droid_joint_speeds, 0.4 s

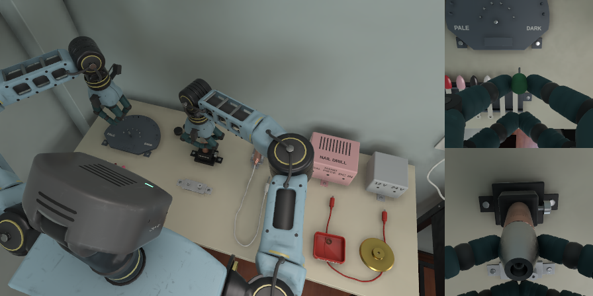R joints 97 2 -100 70 -80 84 -22, 489 51 102, 0 0 -100, -2 -100 0, 19, tips 19 -17 108, 19 18 108, -19 5 104, -19 -5 103. L joints 136 62 -124 108 -69 91 -49, 438 291 215, 0 0 -100, 0 -100 0, 8, tips 19 12 130, 19 -12 131, -19 -6 130, -19 6 130. Torso joints 617. Base. Camera -12 -194 901, 53 19 -83, 31 -95 -2

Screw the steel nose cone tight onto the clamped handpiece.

[0.02, -0.19, -0.07, -0.30, 0.08, -0.02, 2.07, 0.97, 0.000, -0.003, 0.001, 0.000, 0.003, 0.001, 0.000, 0.003, 0.001, 0.000, 0.000, 0.000, 0.00, 0.00, 0.00, 0.00, 0.00, 0.00, 0.00, 1.00, 0.000, 0.000, 0.000, 0.000, 0.000, 0.000, 0.000, 0.000, 0.000, 0.000, 0.000, 0.000, 0.000, 0.000, 0.000, 0.000]
